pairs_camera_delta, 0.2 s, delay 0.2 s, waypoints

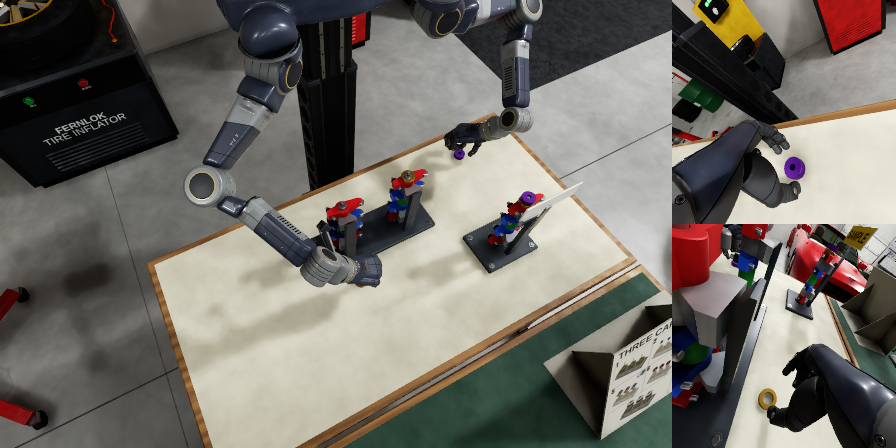R 70 127 1105, -2 34 94, 98 -19 9, 33, tips 15 14 124, 15 80 126, 6 44 74, -10 41 66, -21 39 60. L 404 -242 1347, 2 50 87, 84 46 -28, 49, tips 15 -15 124, 23 -78 125, 6 -79 125, -10 -40 66, -21 -39 60. Base. Camera 1094, -2 -49 -87

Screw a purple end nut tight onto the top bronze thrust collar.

R: position x=-1 y=+0 z=+0 rotation rx=+0.1 ry=-0.3 rz=-0.2 grip=+1 thumb thumb_x=+0 thumb_y=+0 thumb_z=+0 index index_x=+0 index_y=+0 index_z=+0 middle middle_x=+0 middle_y=+0 middle_z=+0 ring ring_x=+0 ring_y=+0 ring_z=+0 little little_x=+0 little_y=+0 little_z=+0 | L: position x=+2 y=+9 z=+12 rotation rx=-0.1 ry=-0.2 rz=-0.9 grip=-12 thumb thumb_x=+0 thumb_y=-5 thumb_z=+0 index index_x=+0 index_y=+7 index_z=+0 middle middle_x=+0 middle_y=+7 middle_z=+0 ring ring_x=+0 ring_y=+0 ring_z=+0 little little_x=+0 little_y=-1 little_z=-1 | base forward=+1 left=+0 turn_left=+0.0
